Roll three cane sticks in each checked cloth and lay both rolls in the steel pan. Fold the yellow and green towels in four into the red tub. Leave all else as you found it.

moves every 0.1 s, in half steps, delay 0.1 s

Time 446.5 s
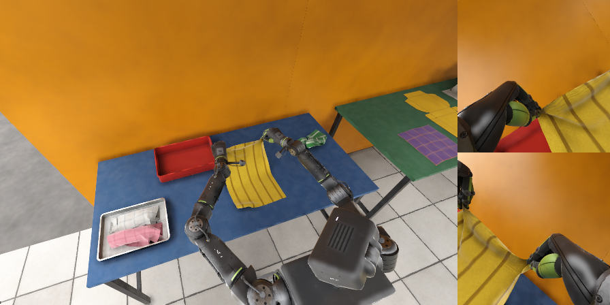C549 R549723477457573553454432557000t513547623i521550626m503551628r488547622l472549609e628728383 L486722456496573568517567428000t514458624i522451625m506453625r488453622l472451609e469705333

R501480498 L501478498504500500500
R501486498501502503500 L501484498
R501490498 L501490498
hold
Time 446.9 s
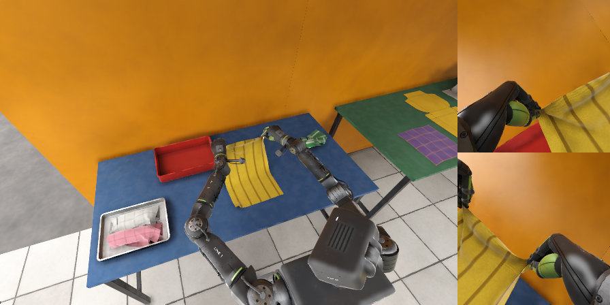C549 R549720477457572554455430556000t513547623i521550626m503551628r488547622l472549609e628727384 L486718457496572570517569430000t514458624i522451625m506453625r488453622l472451609e469705333

hold
hold
hold
hold
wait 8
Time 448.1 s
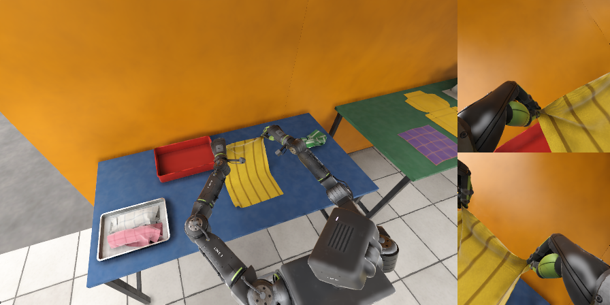C549 R549720477457572554456430557000t513547623i521550626m503551628r488547622l472549609e628727384 L486718457496572569517569430000t514458624i522451625m506453625r488453622l472451609e469704333

hold
R499490497502500501500 L500490500502500501500
R497484501 L497480501504500501500
R497480503504500501500 L497476503504500501500
R497478501 L497478503504500501500
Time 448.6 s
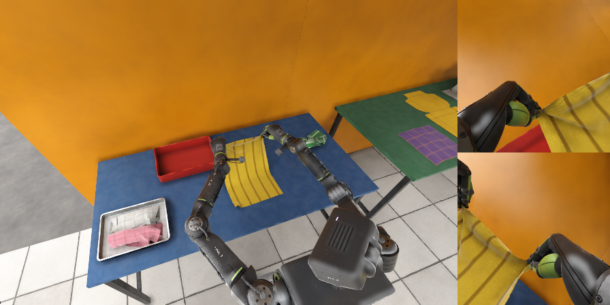C549 R549718478456571555456430556000t513547623i521550626m503551628r488547622l472549609e627727384 L485716457496571571517570431000t514458624i522451625m506453625r488453622l472451609e469704333

R499480502502500501500 L499478504504500501500
R499482502504500501500 L499478504504500501500
R500488500
L501494498
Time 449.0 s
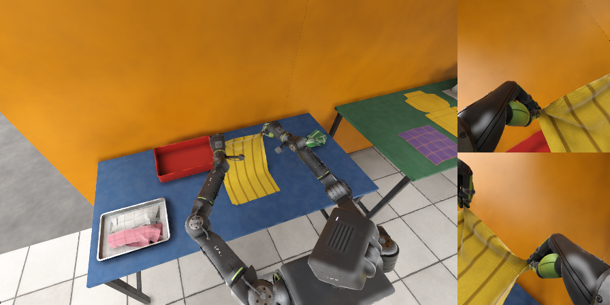C549 R548714479456569557456428554000t513547623i521550626m503551628r488547622l472549609e626725385 L485712459495569572516572432000t514458624i522451625m506453625r488453622l472451609e470703334

R501496498
hold
hold
hold
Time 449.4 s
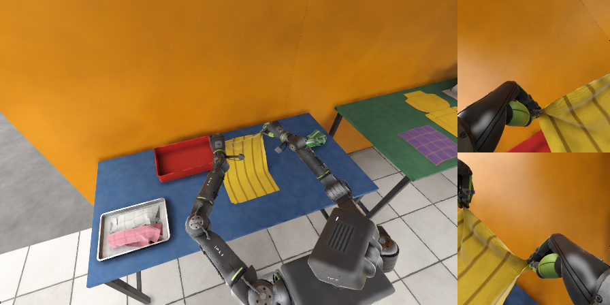C549 R548714479456569557456428554000t513547623i521550626m503551628r488547622l472549609e626724385 L485711459495569572516572432000t514458624i522451625m506453625r488453622l472451609e470702334

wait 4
R502508494 L502508494
R503520493498500499500 L505520491
R506532490496500499500 L507534488497502501500
R508542486496500499500 L507542483497502503500
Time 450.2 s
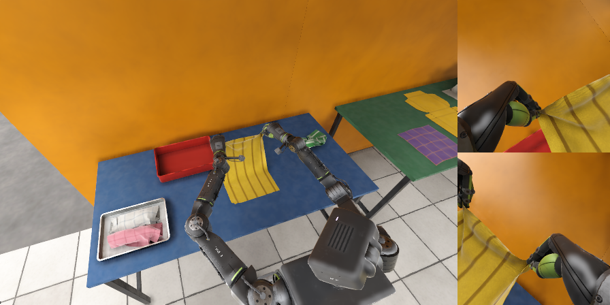C549 R548717478456570556456429555000t513547623i521550626m503551628r488547622l472549609e627727384 L485715458495569572516572432000t514458624i522451625m506453625r488453622l472451609e469705333

R510544480496500499500 L509546478497502503500
R509542476 L511542472
R512536470498500499500 L512538468497500501500
R514532465 L513538466
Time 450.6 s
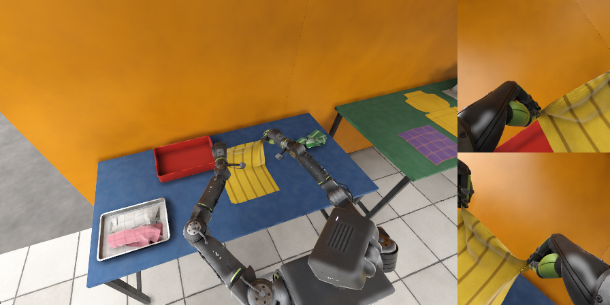C549 R550726475456572554455430556000t513547623i521550626m503551628r488547622l472549609e630732381 L487724454495571570514570430000t514458624i522451625m506453625r488453622l472451609e467710331

R516526459 L515532461
R515526456 L515528456500502500500e481520478
R517524457 L517526457
R516526459 L515526456
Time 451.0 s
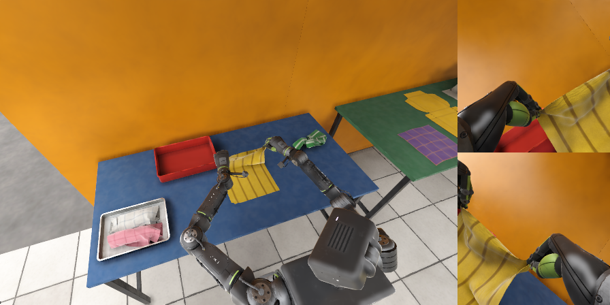C549 R553733466457572554455430556000t513547623i521550626m503551628r488547622l472549609e635741377 L490731446495571570513570430000t514458624i522451625m506453625r488453622l472451609e464716325

R515522461 L515524456
R514528458 L515528456
R514528458 L514530458
R515528461 L516530459
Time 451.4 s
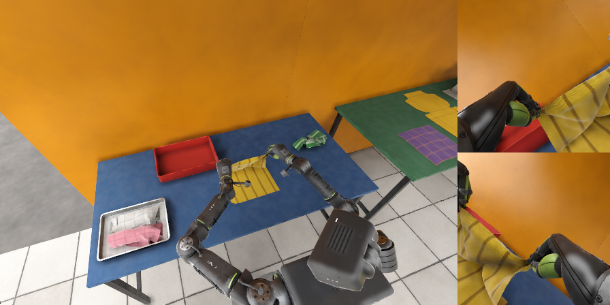C549 R556740456456572554455431556000t513547623i521550626m503551628r488547622l472549609e641751369 L494739436495571570513570430000t514458624i522451625m506453625r488453622l472451609e460723318

R515528461500502500500 L516528459e492518477
R516530459 L517528457e492514477
R515530461 L515530456
R513530460 L514530458
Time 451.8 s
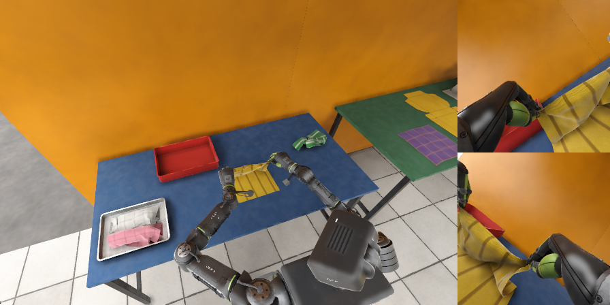C549 R559746449457572554456431557000t513547623i521550626m503551628r488547622l472549609e644756364 L496745428495571570513570430000t514458624i522451625m506453625r488453622l472451609e458726314

R513530462 L513530460
R515530463 L515532461
R515530463 L515532461
R515532463 L513532460e497516480
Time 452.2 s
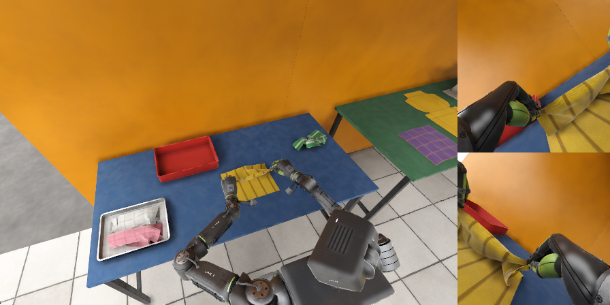C549 R562753440457572554455431557000t513547623i521550626m503551628r488547622l472549609e649763354 L500753418495572570513570429000t514458624i522451625m506453625r488453622l472451609e457732307

R515532463 L513532462
R515532463 L515534463
R514534465 L515536463
R513534466 L512534464
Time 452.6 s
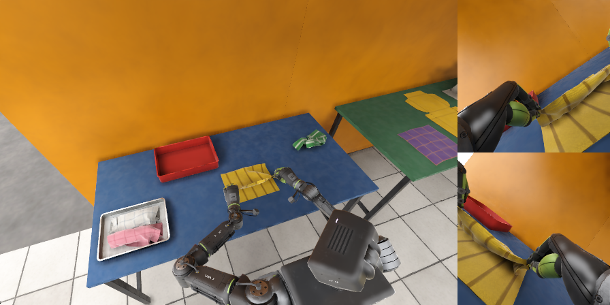C549 R564760432457572554455431556000t513547623i521550626m503551628r488547622l472549609e652766348 L502760411495571570513570429000t514458624i522451625m506453625r488453622l472451609e457735304

R511530472 L510532469501500498500
R509526476 L509528476
R505520481 L507520481
R505514487 L505514487e499500497
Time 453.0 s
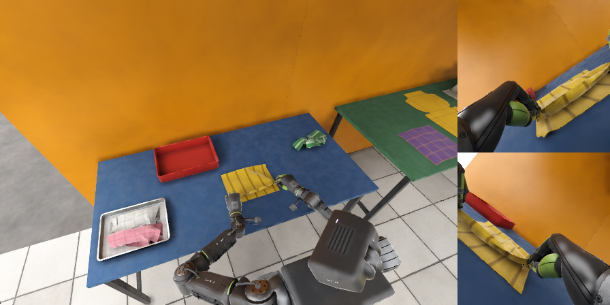C549 R567767426457572554455431556000t513547623i521550626m503551628r488547622l472549609e655769340 L505767405495571570513570430000t514458624i522451625m506453625r488453622l472451609e458739299

R503508493 L503508493e499498502
hold
hold
hold
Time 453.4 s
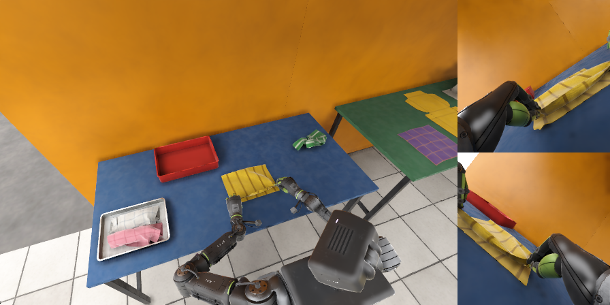C549 R567769425457572554455431556000t513547623i521550626m503551628r488547622l472549609e655770337 L505769403495571570513570430000t514458624i522451625m506453625r488453622l472451609e458740298

R500502494 L500500494
R499506491 L499504491
R498508489 L497508490
R498506489 L497506490
R499504491 L498502493
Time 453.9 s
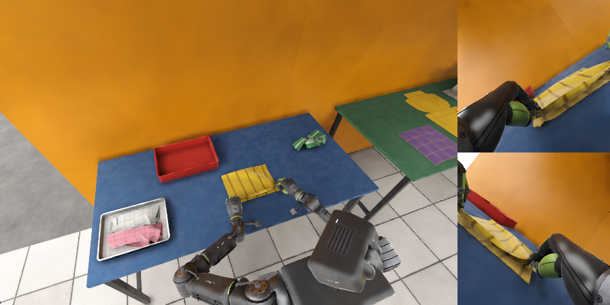C549 R567771423457572554455431556000t513547623i521550626m503551628r488547622l472549609e654771335 L505771402495571570513570430000t514458624i522451625m506453625r488453622l472451609e457740297

R501500496 L499500497
hold
L501498498
Rm503486492l500501500 Lt505466482
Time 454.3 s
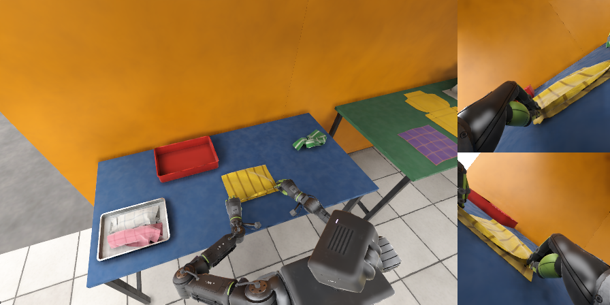C549 R567771422457572554455431556000t513547623i521550626m503551628r488547622l472549609e654771335 L504771401495571570513570430000t514458624i522451625m506453625r488453622l472451609e457740297

Rt505519490i499491496m502494494r499505500l499505500 Lt504477489i498508497m499503497r499495501l499495501
Rt503496499i500505500m501511500r500510500l499515501 Lt502500498i500493501m499489501r500489501l499488501
Rt503478502i500517500m502516498r499518501l500522501 Lt501517501i500483501m500479501r499481500l500484501
Rt502474503i500517499m502513499r500518500l501517500 L501496498t501520501i500480500m499483501r500486500l501483500
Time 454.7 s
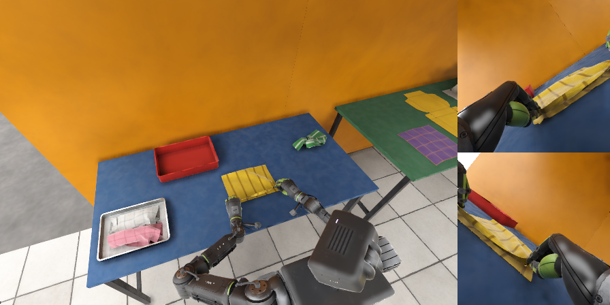C549 R567771422457572554455431556000t513548621i522553626m503557627r487554622l471557610e654771335 L505771401495571570513570430000t514458624i521449626m505449625r487446622l471443610e457740297

Rt501478502i499516499m501511498l501508499 Lt501520501i499482498m499485500r501492499l501489499
Rt500492500i500507499m501505499l501503499 Lt500508499i499491498m499494499r500494500l501494499
Rt500499500i500501500 Lt500501500i500498500
Lt500498500r500496500l500499500
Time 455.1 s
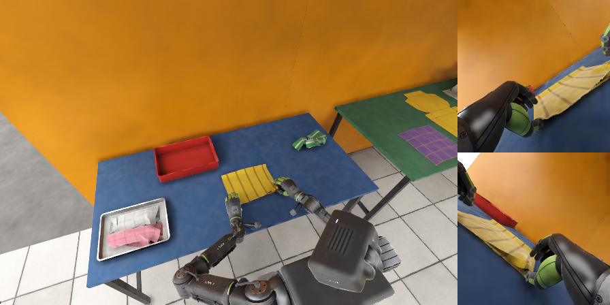C549 R567771422457572554455431556030t515524624i521570625m504569625r487569622l473571610e654771335 L504771401495571570513570430032t515477624i521430625m504431625r487432622l472429609e457740297

Lm500501500
Li500501500
R501496498
R501494496 L501496496
L501494496
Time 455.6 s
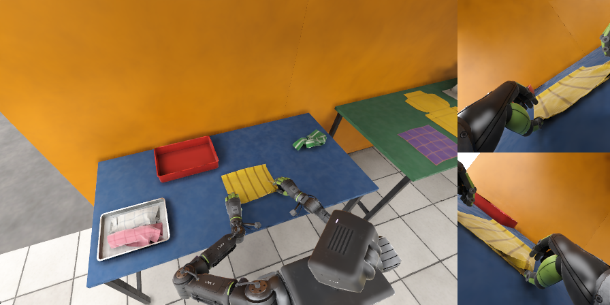C549 R567771422457572554455431556029t515524624i521569625m504569625r487569622l473571609e654771335 L505771401495571570513570430030t515476625i521431626m504431625r488431622l472429609e457740297

R503494497 L501494496
hold
R501496496 L501496496
hold
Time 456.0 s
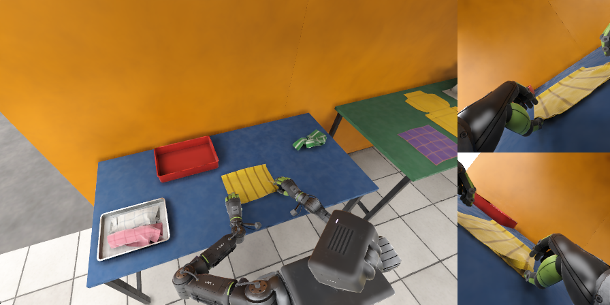C549 R567770422457572554455431557029t515524624i521569625m504569625r487569622l473571609e655771335 L505770401495571570513570430030t515476625i521431626m504431625r488431622l472429609e457740296

R501496498
L503496499
hold
hold
L501498498
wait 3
L501500498
hold
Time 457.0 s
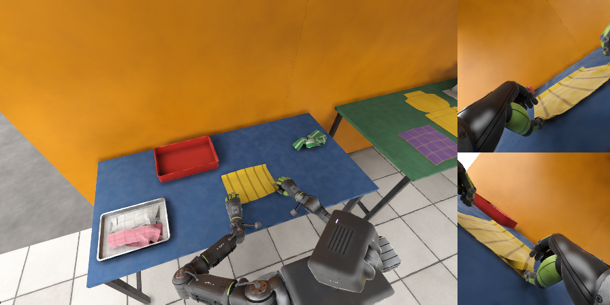C549 R567770422457572554455431556029t515524624i521569625m504569625r487569622l473571609e655771335 L505770401495571570513570430030t515476625i521431626m504431625r488431622l472429609e457740296

hold
hold
R505498491t500489500i500512500m500511500r500512500l500512500 L502498490t500511500i500489500m500488500r500489500l500488500
R511496483 L503496482
R518494475 L503492469r500490500
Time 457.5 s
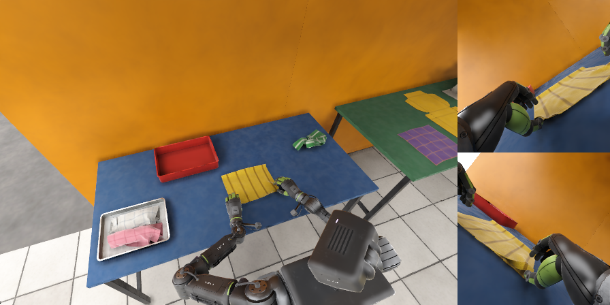C549 R567770421457572554455431557033t515523625i521570625m504571625r487571622l473573610e655771334 L505770400495571570513570430033t515477625i521429626m504430625r488429622l472427610e457740296

R522492472 L503490465498500499500
R519486479497498497500e533482502 L499486470496502500500
R515482489494494493500e540470529 L497482480490508503500
R511474498491490490500e541460548 L494476487488512504500
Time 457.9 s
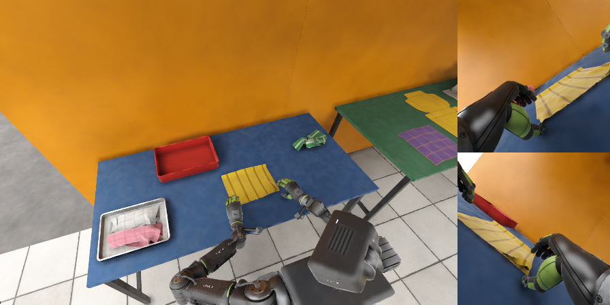C549 R571768416457573553454432557052t515514624i521581625m504580625r487581622l473583610e663768334 L505768393496573568512568428052t515486625i521420626m504420625r488419622l472417609e454737291

R510470502487488489500 L493472491486514503500
R507462503487488489500 L492464493484514502500
R506460502487488489500 L494460493483514504500
R504458501489488489500 L493460495485514505500
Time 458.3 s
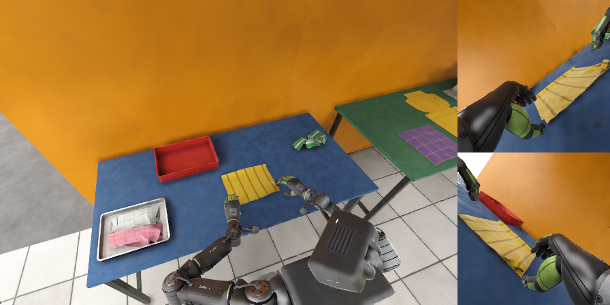C549 R573763416459580544445440558052t515514624i521581625m504580625r487581622l473583609e668760343 L504763391500579561504561421052t515486625i521420626m504420625r488419622l472417609e450729290

R502458501489490489500 L493460495488512504500
R500462500491492490500 L493464495490510503500
R500468500494492493500 L495468496491508501500
R503474499495494496500 L496476499494506500500
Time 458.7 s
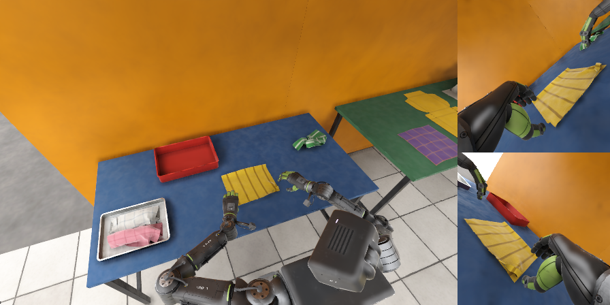C549 R574754416464587533435451558052t515514624i521581625m504580625r487581622l473583609e671749355 L502755390503585552494552415052t515486625i521420626m504420625r488419622l472417609e447718289

R503482499496496499500 L498482499496504500500
R501488498 L499490497
hold
L501498498
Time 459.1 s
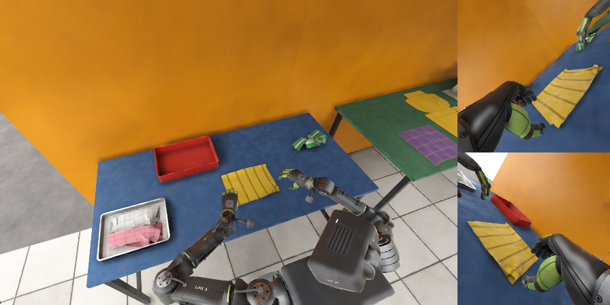C549 R574752416464588530433453558052t515514624i521581625m504580625r487581622l473583609e672747357 L502752390505587549492550413052t515486625i521420626m504420625r488419622l472417609e446716289

hold
L502498501500502500500t500501500i500499500m500499500r500499500l500499500
R506496500501502498500 L506498511497506501500
R513494501499504497500 L513498527492512503500e505482536
R521490502498504499500 L522498543485520505500
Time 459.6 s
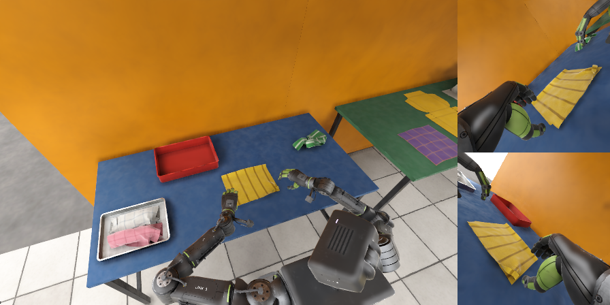C549 R575751416465588531433453558052t515514624i521581625m504580625r487581622l473583609e672746357 L503752392506588548489548413053t515487625i521419626m504419625r488418622l472416609e447714292

R527490502498506499500 L528496554483526506500
R529490503498508499500 L531496559480528507500
R528488500498508499500 L531498559480528507500
R528486500499506497500 L531498557483528506500
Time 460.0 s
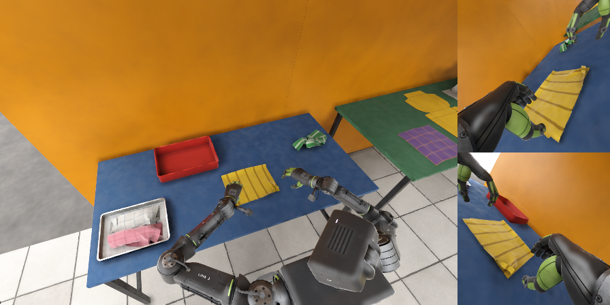C549 R580749417467589531436455562052t515514624i521581625m504580625r487581622l473583609e676744355 L509752404510594533470535411053t515487625i521419626m504419625r488418622l472416609e451704309

R527488502499506497500 L534498556483526506500
R527488502498506499500 L533500558484526509500
R528488500498508499500 L535504559486526509500
R527488502499508497500 L538508556488524508500
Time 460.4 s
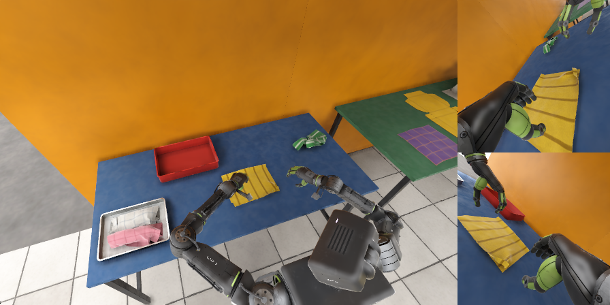C549 R586747418470590532438456565052t515514624i521581625m504580625r487581622l473583609e679742354 L515752415510597520453523415054t515487625i521419626m504419625r488418622l472416609e459698322

R527488502501506498500 L539512554490524509500
R523488501500506500500 L533512547490522509500
R520490499498506499500 L528510539491520507500
R513492499 L519508529494514504500
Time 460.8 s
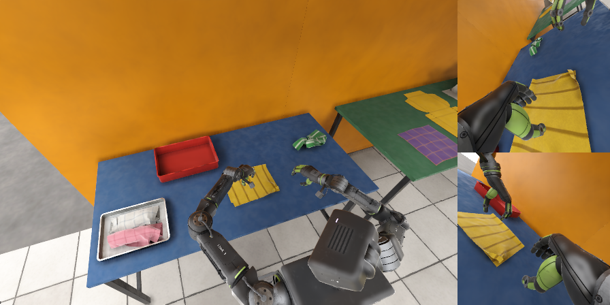C549 R592745419472590533441457569052t515514624i521581625m504580625r487581622l473583609e682739352 L523755426507599509437511423054t515487625i521419626m504419625r488418622l472416609e473702336

R509494499501502498500 L512506518497510503500
L505502508
hold
hold
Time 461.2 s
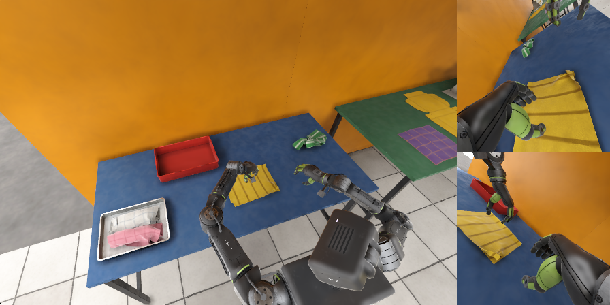C549 R594745419474591533442458570052t515514624i521581625m504580625r487581622l473583609e684737352 L527757431505600505431507428054t515487625i521419626m504419625r488418622l472416609e481705342

hold
hold
hold
L497496497
R497498497
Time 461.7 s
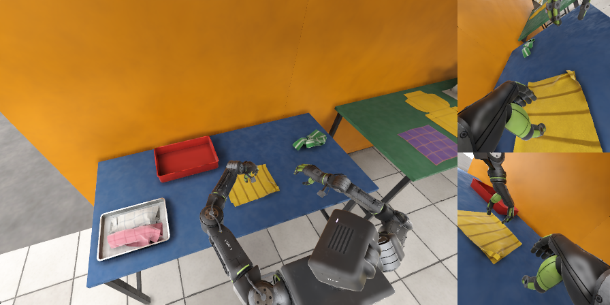C549 R594745419474591533442458570052t515514624i521581625m504580625r487581622l473583609e684737352 L527757431505600505431507428054t515487625i521419626m504419625r488418622l472416609e481705342

hold
hold
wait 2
L500498496 B500501499
B501502498
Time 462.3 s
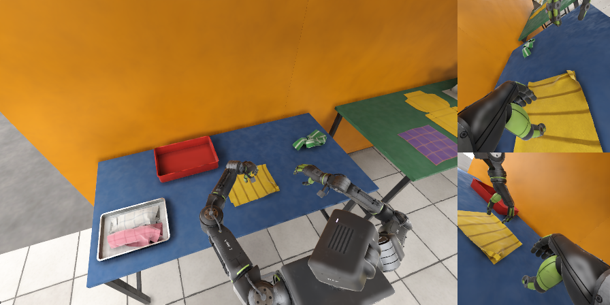C549 R594745419473591533442458570052t515514624i521581625m504580625r487581622l473583609e683737352 L527757431505600505431507428054t515487625i521419626m504419625r488418622l472416609e481705342

L496498494500498500500 B502502497
L497498492 B502503496
L498498493500498500500 B502504496
L498496489 B503504495
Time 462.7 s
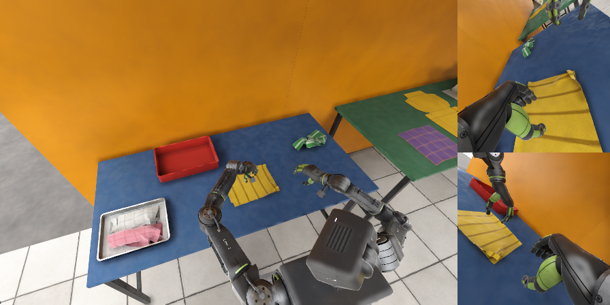C549 R594745419474591533443458571052t515514624i521581625m504580625r487581622l473583609e683738351 L527757431505600505431507428054t515487625i521419626m504419625r488418622l472416609e479704343

L496496488500498500500 B504505494
L495498490500496500500 B504506492
L496500488500496500500 B504506491
L497498486500496500500 B504506491
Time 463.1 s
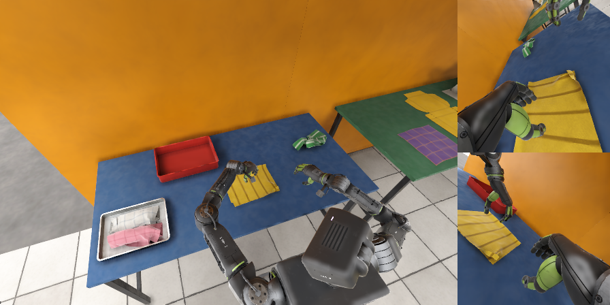C549 R594745420475591534445458572052t515514624i521581625m504580625r487581622l473583609e681738350 L526757431505600505431507428054t515487625i521419626m504419625r488418622l472416609e475704345

L498498484500496500500 B505508490
L496498483500496500500 B506509489
L493498484500496500500e486486492 B506509489
L493498484500496500500 B506509488
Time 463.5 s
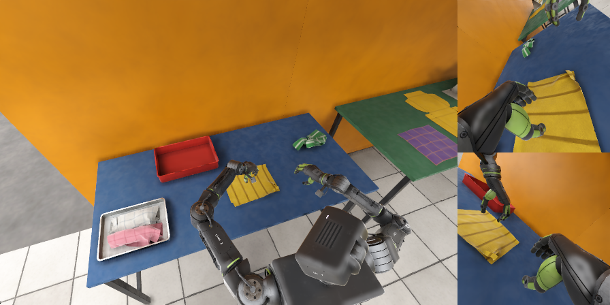C549 R594745420476591535447458574052t515514624i521581625m504580625r487581622l473583609e679737347 L526757431505600505431507428054t515487625i521419626m504419625r488418622l472416609e470702347

L496496481500494500500 B507510487
L497498480500494500500 B507510486
L495498481500494500500 B507511486
L495498479500494500500 B508511485
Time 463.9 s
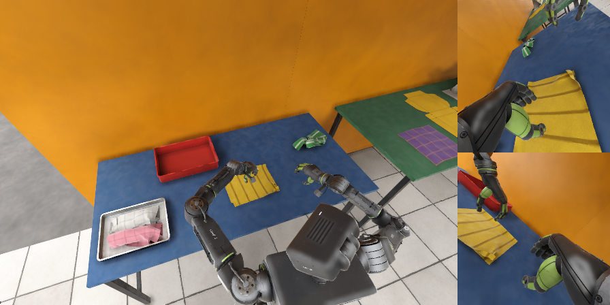C549 R595745421477591535450458575052t515514624i521581625m504580625r487581622l473583609e678737345 L526757431504600505431507428054t515487625i521419626m504419625r488418622l472416609e466700350

L494498476500494500500 B508512484
L493500478500494500500 B508512484
L495498479501494498500 B509513484
L494496476500494500500 B509513483
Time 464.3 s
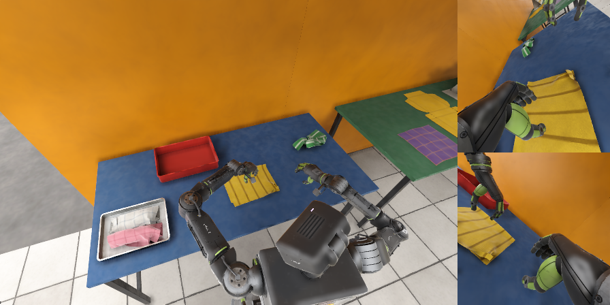C549 R595745422479591537454458578052t515514624i521581625m504580625r487581622l473583609e674737342 L527757431505600505431507428054t515487625i521419626m504419625r488418622l472416609e458697356

L492498476500494500500 B509513483
L492498476500492500500 B509513482
L494498476500492500500e490486492 B509514482
L495498474500494500500e490486492 B510514482
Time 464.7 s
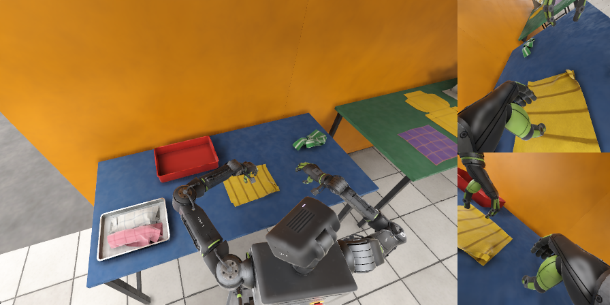C549 R596745423481591538458458580052t515514624i521581625m504580625r487581622l473583609e670737338 L527757431504600505431507428054t515487625i521419626m504419625r488418622l472416609e452695362

L492498476500494500500e485488488 B510514482
L492498476500492500500e490490492 B510514481
L495498474500492500500e488494491 B509514481
L495496474500492500500e488492491 B510514481
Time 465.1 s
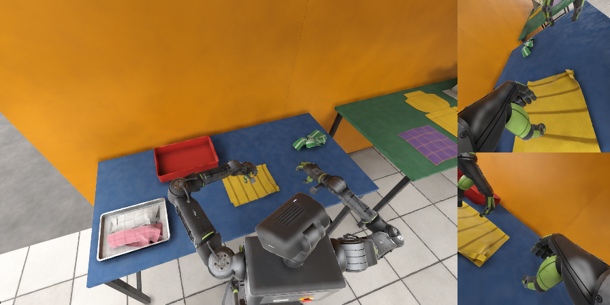C549 R597745424483591539462458582052t515514624i521581625m504580625r487581622l473583609e667738336 L527757431504600505431507428054t515487625i521419626m504419625r488418622l472416609e448693367

L495498474500492500500e488494491 B510514481
L494500476500492500500e488494491 B510514481
L492500476498494499500 B509514482
L492496476498494499500 B510515482
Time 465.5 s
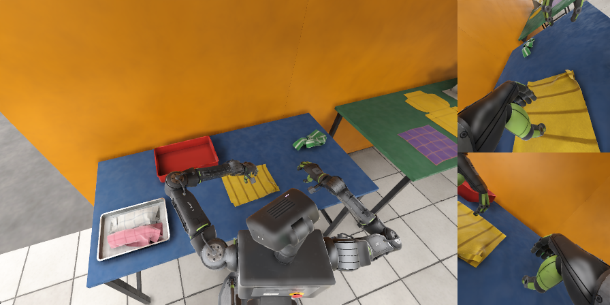C549 R598745425485591540467458584052t515514624i521581625m504580625r487581622l473583609e663737333 L527757431504600506431507428054t515487625i521419626m504419625r488418622l472416609e443691375

L495496474500492500500 B510514482
L494498476500492500500 B509514482
L494500476500494500500 B509514482
L495498474500494500500 B509513482
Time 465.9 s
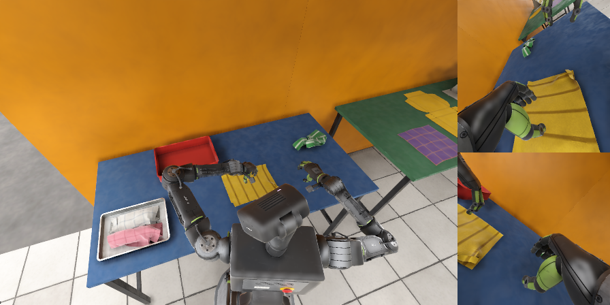C549 R598745425488591540472458586052t515514624i521581625m504580625r487581622l473583609e657737330 L526757430505600505431507428054t515487625i521419626m504419625r488418622l472416609e438691385

L494498476500492500500 B509513482
L495498479500492500500 B509513483
L495498479500494500500 B509513484
L493498480500494500500 B508512485
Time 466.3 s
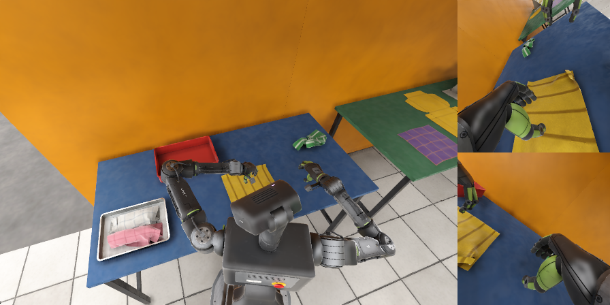C549 R599745426490591541477458588052t515514624i521581625m504580625r487581622l473583609e653737328 L526757431505600505432507427054t515487625i521419626m504419625r488418622l472416609e435692393

L495498479500494500500 B508511485
L495498479500494500500e501496498 B508511485
L496498481500496500500 B507511485
L494498483500496500500 B507510486
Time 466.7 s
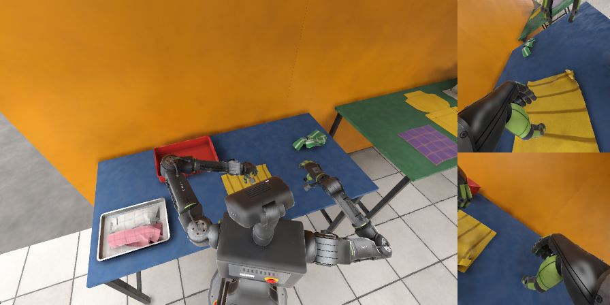C549 R600745427491591541481458588052t515514624i521581625m504580625r487581622l473583609e650738327 L527757431504600505431507427054t515487625i521419626m504419625r488418622l472416609e434692399

L494496483500494500500 B507510487
L496498483500494500500 B506509488
L498500484500496500500 B506509489
L497498486500496500500 B505508490
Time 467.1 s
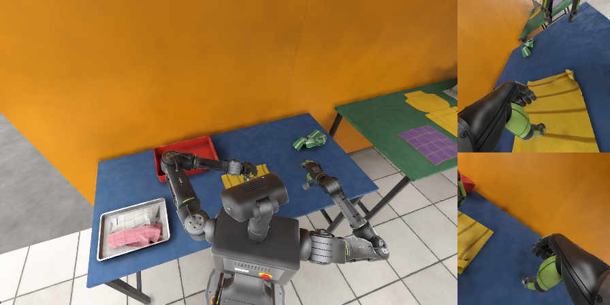C549 R601745427493591542484458589052t515514624i521581625m504580625r487581622l473583609e647738325 L527757430505600505431507428054t515487625i521419626m504419625r488418622l472416609e433692406

L497498486 B505507491
L494498487500498500500 B505507491
L495498490500496500500 B504506492
L497498490500496500500 B503506493
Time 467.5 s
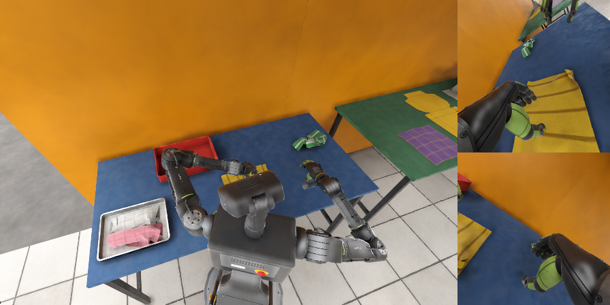C549 R601745428494591542487458590052t515514624i521581625m504580625r487581622l473583609e644738325 L526756431505600505431507428054t515487625i521419626m504419625r488418622l472416609e432693411

L498498489 B503505494
L497498490500498500500 B503504494
L498500495 B503503495
L500498496 B502503496
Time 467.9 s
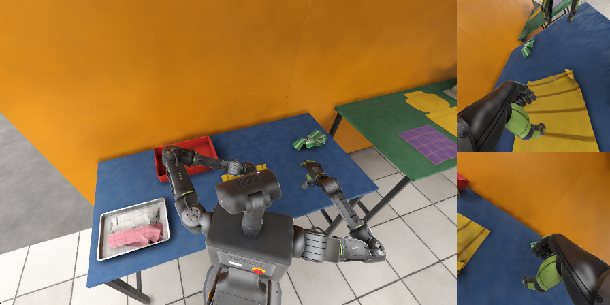C549 R601745428495591542488458590052t515514624i521581625m504580625r487581622l473583609e642738324 L526757430505600505431507428054t515487625i521419626m504419625r488418622l472416609e432693415

L500498496
L498498495500498500500 B501501499
hold
hold
